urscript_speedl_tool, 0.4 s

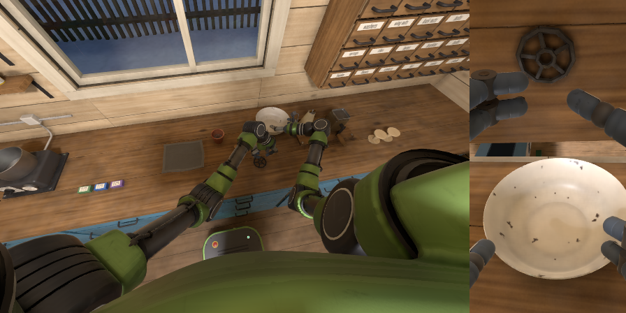R 265 686 617, -29 57 77, 93 0 36, 94, tips 0 -56 145, 12 55 147, -12 55 147. L 150 732 431, 0 100 0, 100 0 7, 30, tips 0 24 129, 12 -23 131, -12 -23 131. Camera 814, 0 86 50, 100 0 0

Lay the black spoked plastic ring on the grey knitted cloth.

speedl(in_tool([0.000, 0.000, 0.000, 0.00, 0.00, 0.00]), a=5) # right
rq_move(63) # right
set_thumb([0.000, 0.000, 0.000]) # right
set_index([0.000, 0.000, 0.000]) # right
set_middle([0.000, 0.000, 0.000]) # right
speedl(in_tool([0.001, 0.000, 0.023, 0.00, 0.00, 0.00]), a=5) # left
rq_move(194) # left
set_thumb([0.000, 0.000, 0.000]) # left
set_index([0.000, 0.000, 0.000]) # left
set_middle([0.000, 0.000, 0.000]) # left
